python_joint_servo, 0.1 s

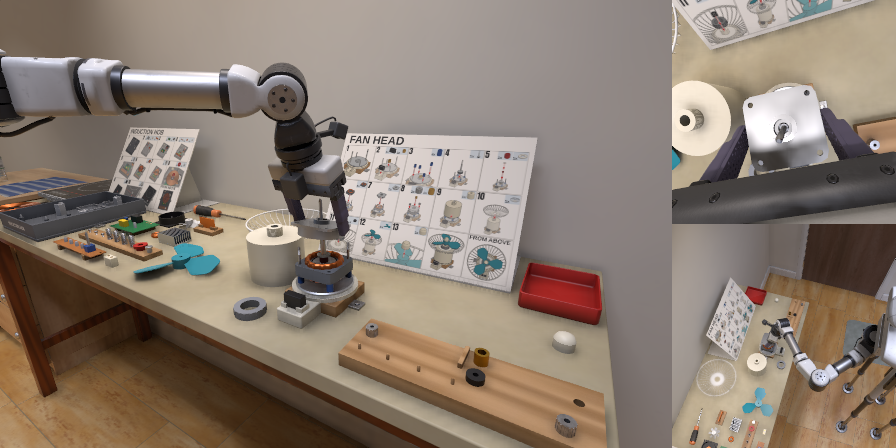R joints -57 96 91 109 101 75 -54, 794 25 945, 35 1 -94, 0 -100 0, 80. Torso joints 653. Base. Camera 314 -320 1140, 79 52 -32, 54 -84 -3
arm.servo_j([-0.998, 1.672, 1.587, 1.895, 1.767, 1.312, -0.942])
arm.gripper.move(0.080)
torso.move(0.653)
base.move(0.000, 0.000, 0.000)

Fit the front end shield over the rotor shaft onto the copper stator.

arm.servo_j([-1.052, 1.651, 1.617, 2.006, 1.957, 1.219, -1.050])
arm.gripper.move(0.070)
